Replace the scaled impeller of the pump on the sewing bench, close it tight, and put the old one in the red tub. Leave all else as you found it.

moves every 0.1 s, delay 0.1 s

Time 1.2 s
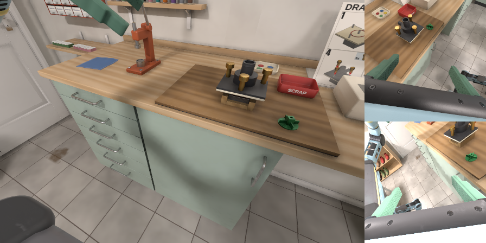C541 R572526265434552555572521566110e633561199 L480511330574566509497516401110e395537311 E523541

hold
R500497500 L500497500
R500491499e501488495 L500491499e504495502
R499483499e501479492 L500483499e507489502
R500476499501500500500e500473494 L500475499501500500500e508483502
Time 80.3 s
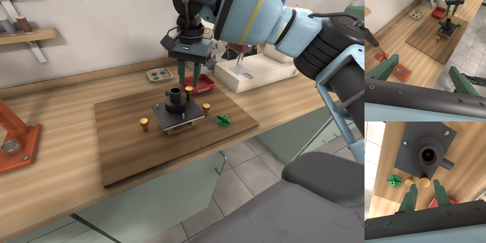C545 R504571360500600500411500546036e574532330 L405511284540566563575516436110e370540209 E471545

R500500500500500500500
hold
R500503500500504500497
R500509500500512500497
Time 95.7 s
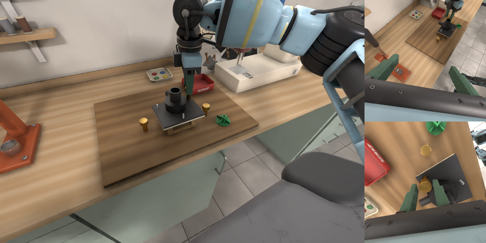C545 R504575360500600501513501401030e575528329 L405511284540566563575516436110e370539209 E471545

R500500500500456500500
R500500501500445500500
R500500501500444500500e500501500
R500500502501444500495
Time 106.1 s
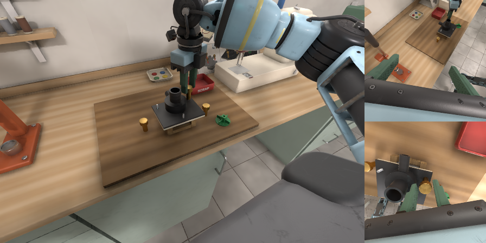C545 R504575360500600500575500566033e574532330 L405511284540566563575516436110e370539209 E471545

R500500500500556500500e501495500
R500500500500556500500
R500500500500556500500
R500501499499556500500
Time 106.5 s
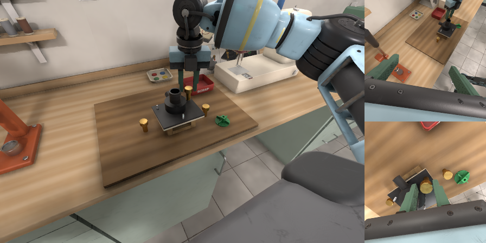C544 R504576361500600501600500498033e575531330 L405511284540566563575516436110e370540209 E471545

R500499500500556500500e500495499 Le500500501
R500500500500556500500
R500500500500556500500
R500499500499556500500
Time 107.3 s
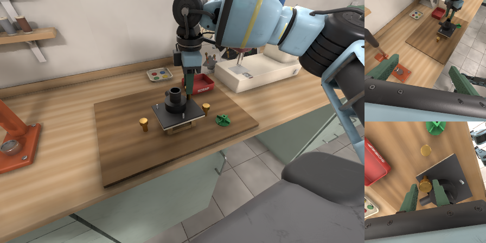C545 R504575360500600500512500401033e575529329 L405511284540566563575516436110e370539209 E471545

R500500500500456500500
R500500501501446500500
R500500501501443500500
R500500502501443500495
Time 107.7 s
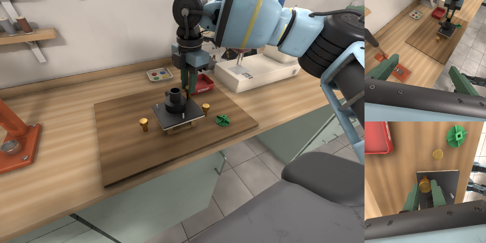C544 R504575360500600500576500435025e575530329 L405511284540566563575516436110e370540209 E471545

R500500502501443500500e500501500
R499500502501444500500
R499500502501444501500
R499500503501443501500
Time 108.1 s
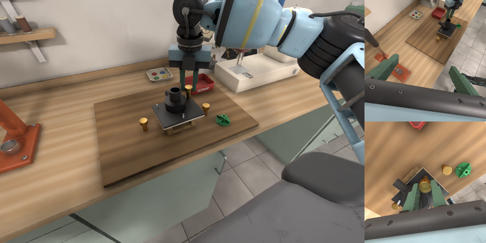C544 R505575360501600500599499512025e575530329 L405510284540566564575516436110e370539209 E471545

R498500502501443501500
R498500502501443501500e500501501
R498500502501443501500
R498500502501443501500
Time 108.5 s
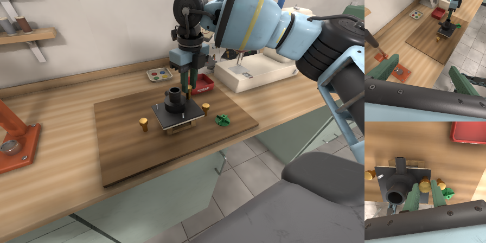C544 R505575360501600500558500582025e574532330 L405511284540566564575516436110e370539209 E471545

R497500502501444501500
R497500501501444501500e498500501
R497500501501443501500
R497500501501443501500
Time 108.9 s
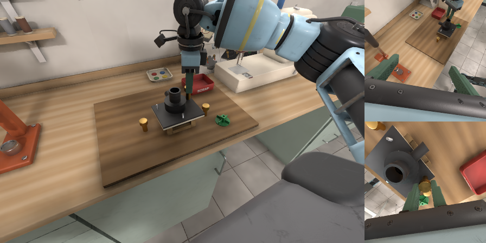C545 R505575360500600500489500599025e574532330 L405511284540566563575516436110e370539209 E471545

R497500501501443500500
R497500500501443500500
R497500500500443501500e500500500
R497500500500443501500
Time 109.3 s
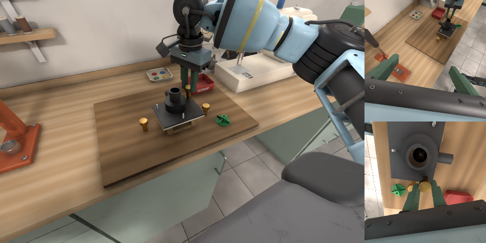C545 R505575360501600500419501559025e574534330 L405511284540566563575516436110e370539209 E471545

R498500500500443501500
R498500499500443500500
R499500499500443500500
R499500500500444501500e501501500
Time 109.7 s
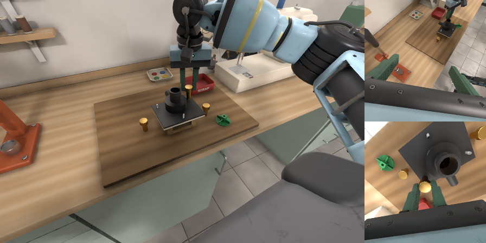C545 R504575360501600500405501468025e574534330 L405510284540566563575516436110e370539209 E471545

R499500500500448501500
R500498500500467500500
R500496500
hold
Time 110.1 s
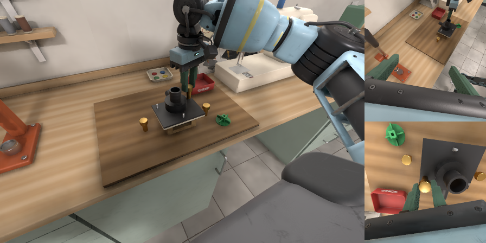C545 R504574360500600500432500427025e574534330 L405510284540566563575516436110e370539209 E471545

R500498499500500500500
hold
hold
R500490500500508500500
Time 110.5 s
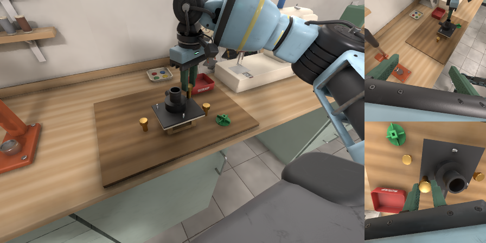C545 R504573360500600500432500427025e574534330 L405510284540566563575516436110e370539209 E471545

R502481502500516500500
R514486514500519500500
R525500525500520500500
R525518525500520500500
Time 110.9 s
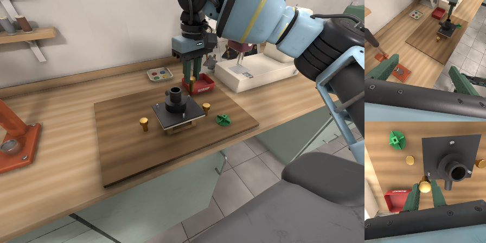C544 R510569366500600500415500447025e576532330 L405510284540566564575516436110e370539209 E471545

R517533517500519500500e512510499
R508540509500519500500e510513499
R502539503501519500500
R500532500500520500500
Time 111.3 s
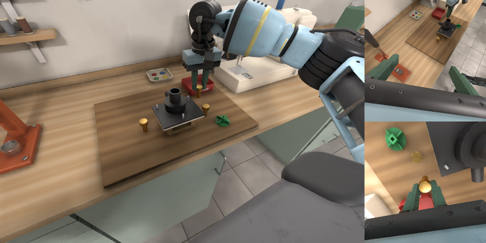C544 R514586371500600500404500474025e580539330 L405511284540566563575516436110e370540209 E471545

R500522500500518500500
R500514500500511500500
R500509500
R500503500
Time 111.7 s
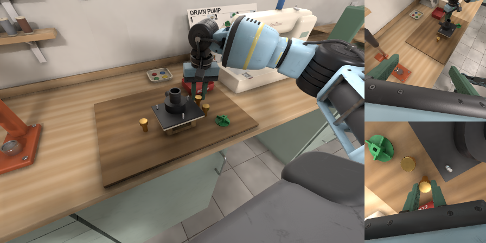C545 R515593371500600500400501491025e580542330 L405511284540566563575516436110e370540209 E471545

hold
hold
R500500500500500500515
R500500500500500500511
hold
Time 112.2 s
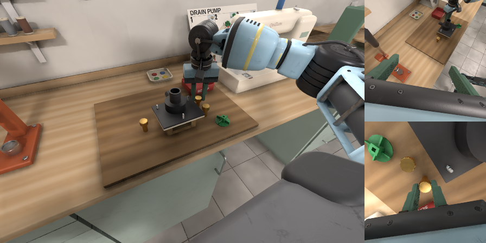C545 R515593371500600500400500491033e580542330 L405511284540566563575516436110e370540209 E471545

hold
R500498500500502500500
R500493500500506500500
R500487500500511500500 L505503503500500500460
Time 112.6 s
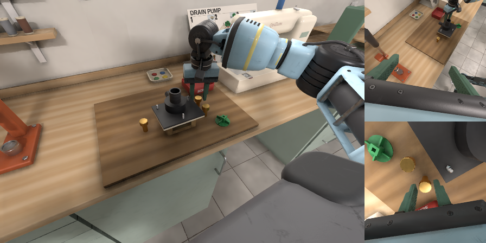C545 R515593371500600500400500492036e580542330 L405511284540566563575516436110e370540209 E471545

R500481499500515500500 L513507508500500500460
R500479499500518501500 L523514515501500500460
R501480500500519501500 L532520521501500499469
R502482499500518502500 L539524525
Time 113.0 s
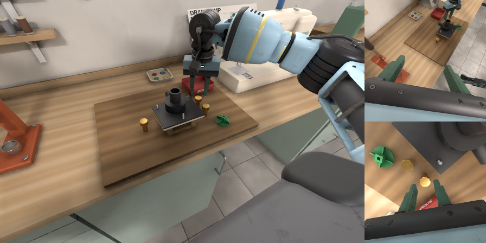C545 R514585371500600501401500513036e580539330 L410514287540566564575516436079e370541211 E471545

R502484499501518503500 L540524526501500499500
R504486499503518504500 L540524526
R505488498503517505500 L540524525501500499500
R505489498503517506500 L540524525501499498500
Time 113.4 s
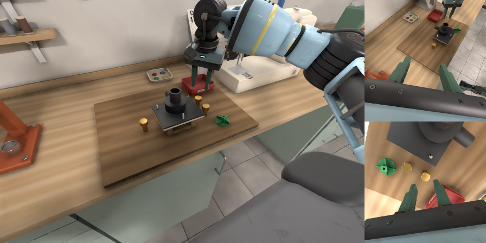C545 R516578370495600504410494542036e584537328 L429526300541564565575516436062e375547223 E471545

R505490498504517506500 L540524525500499497500
R506491498504517507500 L540524525500498497500
R506492498504516507500 L539524526500497497500
R507492498505516507500 L540523526499497496500
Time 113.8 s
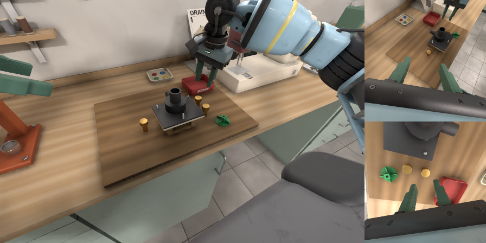C545 R518573369487598512424483563036e592537326 L447536310542563566578513438062e381552235 E471545

R507492498505517507500 L540524525499497496500
R507492498504517507500e518497492 L540524525499497496500
R507492498504516507500 L539524525499497496500
R507492498505516507500 L539524525499497496500
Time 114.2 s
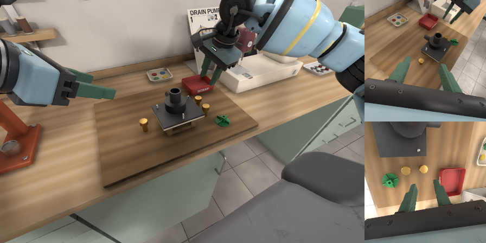C544 R521570368482596522442472576036e598536323 L462545320543562566580508441062e389555244 E471545

R507492498505516507500 L539523526500497496500
R507493498505516507500 L537524526500497496500
R508492498504516507500 L532524526500498497500
R508492498504516507500 L527524526500499498500
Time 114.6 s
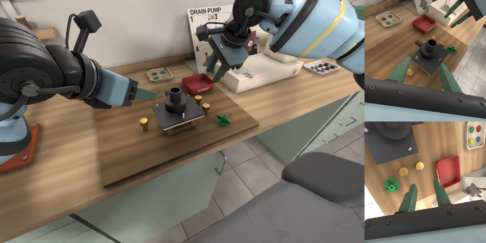C545 R524566367479592534465461585036e604536319 L479555331544560567583502444062e401560254 E471545

R507493499504515507500 L521524527
R505494499504512505500 L516521523
R504496499503508503500 L510515517
R502497499501505502500 L505509510
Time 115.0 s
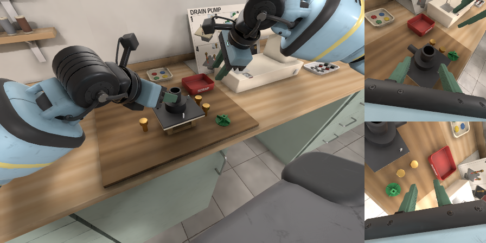C545 R527563367479587544488453588036e608537317 L489565342544559567584500445062e411564259 E471545

R501499500
R500500500
hold
hold
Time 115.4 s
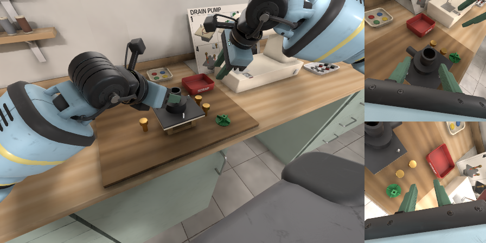C545 R527562367479587545493452588036e609537316 L491567344544559567584500445062e413565260 E471545

L506501505500500500492
L511503511500500500488
L514507514
L513509515
L509509512
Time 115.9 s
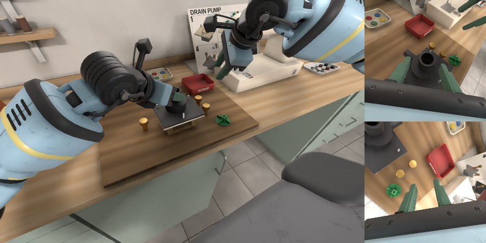C545 R527562367479587545493452588036e609537316 L495569349544559567584500445057e419565263 E471545

L505507508
L503504504
hold
hold
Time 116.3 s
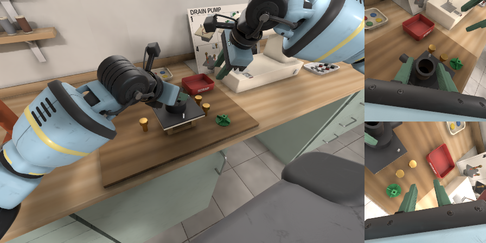C545 R527562367479587545493452588036e609537316 L498572352544559567584500445050e422565264 E471545

L499500500500500500476
hold
hold
hold
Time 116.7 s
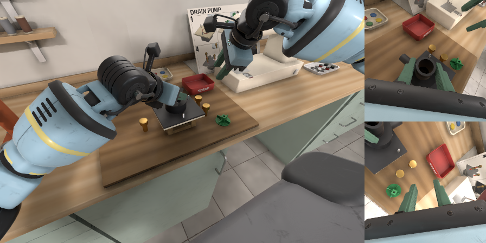C545 R527562367479587545493452588036e609537316 L498572352544559567584500445036e421565264 E471545

hold
hold
L500494500
R499500500500501500497 L500486500
R496501498500503503500 L500472500
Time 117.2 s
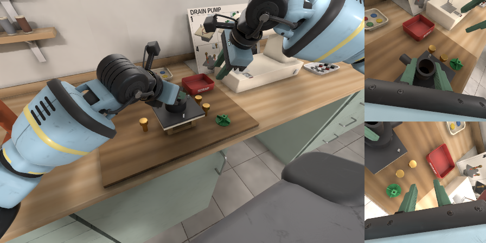C545 R527562367479587545494453588033e609537316 L498569352544559567584500445035e421564264 E471545

R493501495500506505500 L497464502500499500500
R489502493500510508500 L481474509500497500500
R485503491499513511500 L464490517500496500500
R483504491499513512500 L454499521500495500500
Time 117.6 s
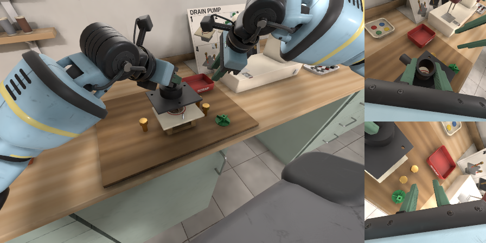C544 R523563364476585548508453588033e608537317 L492559355542560568585500448035e421558266 E471545

R483503491499513512500 L453499521500494500500
R484503490499514512500 L454499521500494500500
R484503490499514512500e496498503 L455499521500494500500
R484503491499514512500e493499504 L458499519500495500500
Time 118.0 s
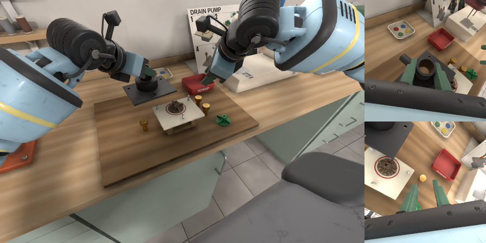C545 R515565360471580552537459583033e606538319 L470559365536560572590500455035e415556263 E471545

R484503491499514512500e492502505 L463499516501495500500
R484503491498513513500e491503505 L473500512
R484501491499513513500 L484498508500498500500
R485503491499514512500 L493500504
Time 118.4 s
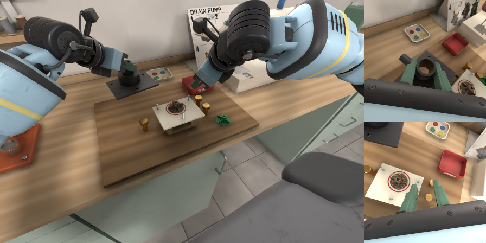C545 R509566356467575557560469574033e602539321 L458559371532560574592500460035e414554263 E471545

R484504491499514512500 L498500501500499500500
R484503491499514512500
R485503490499514512500
R485503491499514512500
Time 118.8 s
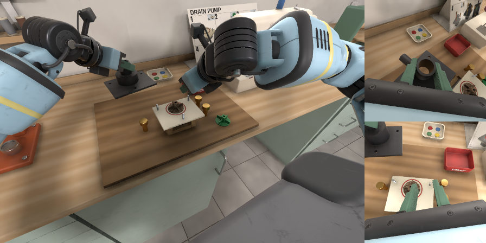C545 R503567352467571562576481562033e598540323 L457559371532560574592500461035e414554263 E471545

R485504491499513512500
R485507493499513511500
R486510495499511510500
R490513500499507506500
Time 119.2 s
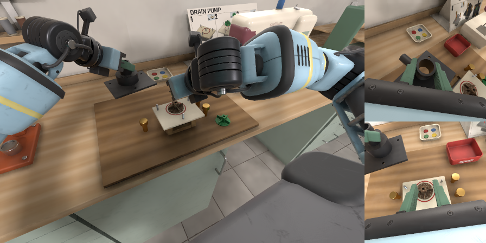C545 R495570348468566568590498544033e588544327 L457559371532560574592500461035e414554263 E471545

R496514503e495503501
R499510503e500501500
hold
hold
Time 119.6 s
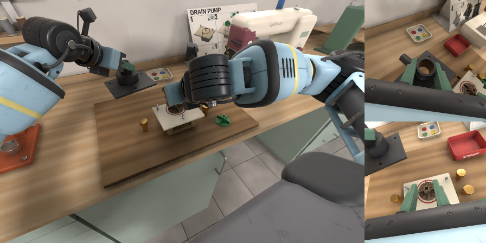C545 R494574349469566568591500542033e587545328 L457559371532560574592500461035e414554263 E471545

hold
R498506504500498499495
R496512507499497499500
R497514505498498499500
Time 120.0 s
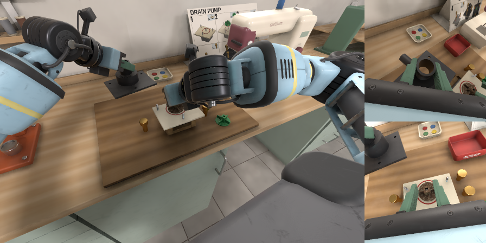C545 R493577351468566567590499544028e587546328 L457559371532560574592500461035e414554263 E471545

R499512502
R500507500
hold
hold
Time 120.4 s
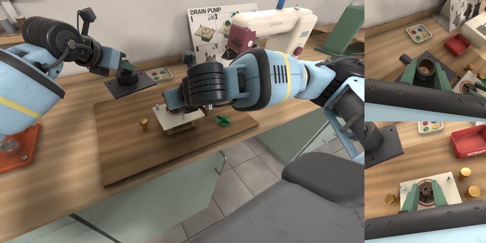C545 R493580351468567566590499545028e587548328 L457559371532560574592500461035e414554263 E471545

R500501500500499500480
hold
R500500500500500500500
hold
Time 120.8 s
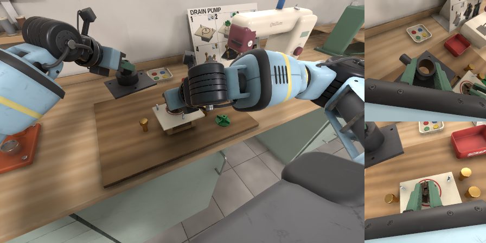C545 R493580351467567566589499545015e587548328 L457559371532560574592500461035e414554263 E471545

hold
hold
R500495500
R500488500
R500478500
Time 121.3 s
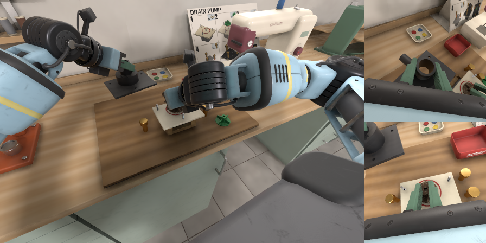C545 R493579351467567566589499545015e587548328 L457559371532560574592500461035e414554263 E471545

R501472503
R508481520e511491497
R515494538500499500500e520496493
R520501548500498500500e523501491
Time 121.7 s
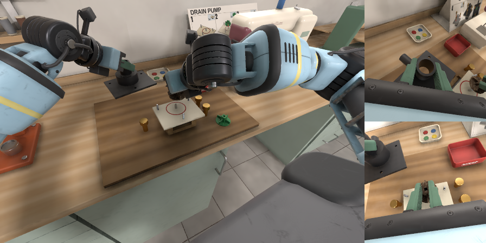C544 R495570357467568566589499545015e589543327 L457559371532560574592500461035e414553263 E471545

R521500549500498501500e521502491
R520501548
R520502547500499500500
R520501548501498500500
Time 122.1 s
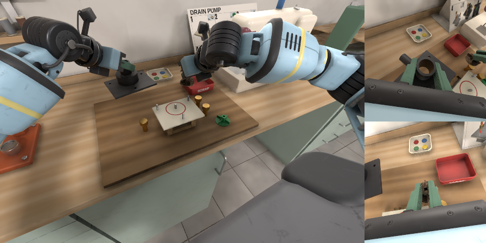C545 R504571378466568565588499547015e597544324 L457559371532560574592500461035e414554263 E471545

R520501548
R520502547500499501500
R518505544500499501500
R513518533e496504502
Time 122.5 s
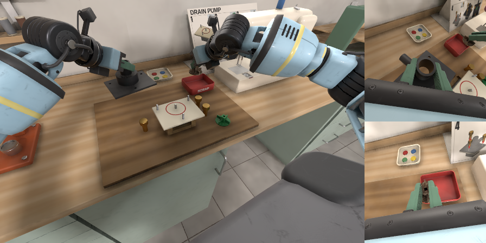C545 R513572399464568564587500549015e598546323 L457559371532560574592500461035e414554263 E471545

R507530519e498507501
R503528508
R501519502
R500509499
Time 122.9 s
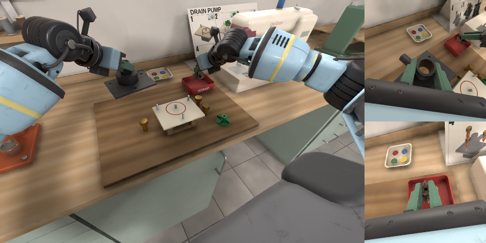C545 R516583406464567565587500549015e597549324 L457559371532560574592500461035e414554263 E471545

hold
hold
hold
R500509500
R501518500
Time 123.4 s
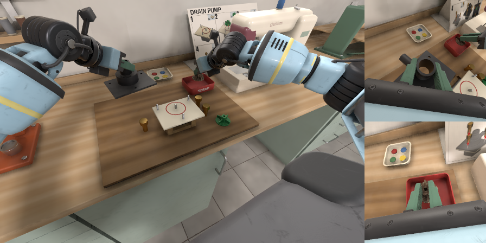C545 R516584406464567565587500549015e597549324 L457559371532560574592500461035e414554263 E471545

R501522501
R501519501
R500514500
R500510499
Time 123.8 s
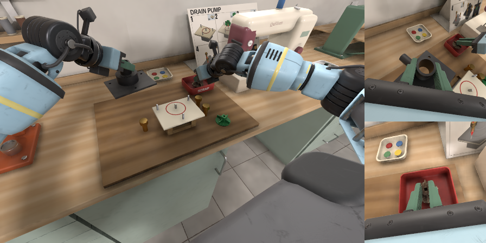C545 R516593406464567564587500550015e597553323 L457559371532560574592500461035e414554263 E471545

hold
R500501500
hold
hold
R500500500500499500519
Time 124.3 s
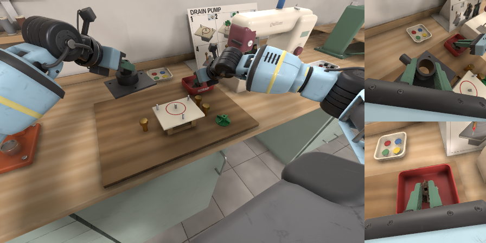C545 R516594406464567565587500549015e597553323 L457559371532560574592500461035e414554263 E471545

hold
R500500500500500500500
hold
R500495499
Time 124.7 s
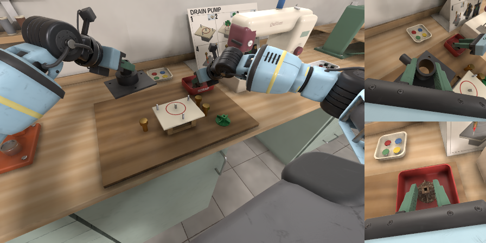C545 R516594406463567564587500550034e597553323 L457559371532560574592500461035e414554263 E471545

R501485498
R504475491500499500500
R508469479500498500500
R512475467500496499500e526487486
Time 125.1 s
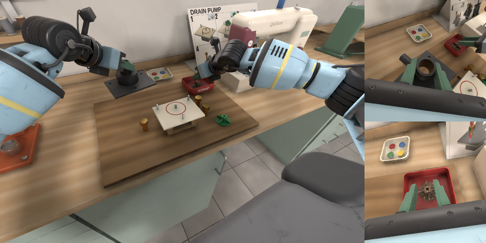C545 R517587403463567564586500551034e599551322 L457559371532560574592500461035e414554263 E471545

R515488458500494500500
R516499452499493500500
R517502451499493500500
R516501451499493500500
